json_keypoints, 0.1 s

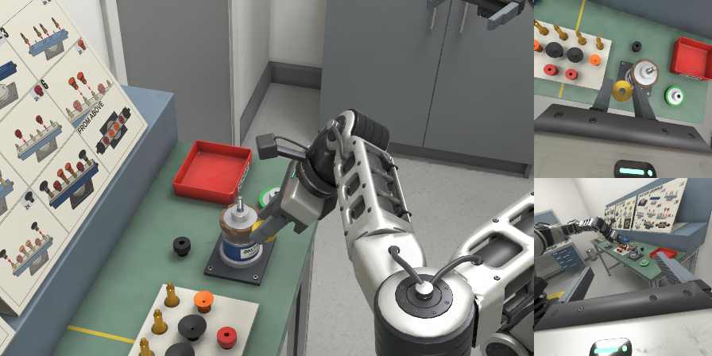R 377 -181 261, 18 98 -7, 98 -18 -6, 110. L 435 328 125, 53 20 -83, 36 -93 0, 35. Base. Camera 34 909 807, 43 -63 -65, -82 -57 1
{"right": {"points": [356.4, -298.8, 269.5, 313.6, -169.2, 264.8, 441.3, -192.6, 257.5]}, "left": {"points": [371.9, 304.3, 223.9, 444.8, 302.3, 124.8, 425.3, 353.4, 124.5]}, "base": [0.0, 0.0, 0.000]}

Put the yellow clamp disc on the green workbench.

{"right": {"points": [356.4, -298.7, 269.5, 313.7, -169.2, 264.8, 441.4, -192.6, 257.4]}, "left": {"points": [353.7, 307.5, 179.2, 423.7, 316.3, 79.6, 404.5, 356.7, 79.7]}, "base": [-0.2, 0.0, 0.000]}
